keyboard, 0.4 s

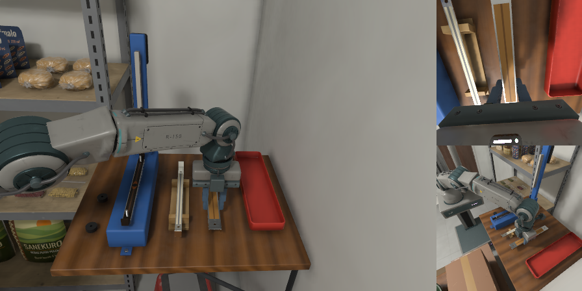R 24 530 573, -1 100 0, 100 1 8, 29. Base. Camera 575, 4 53 85, 100 -7 0

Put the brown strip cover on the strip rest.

> a1 f23 w1 x10
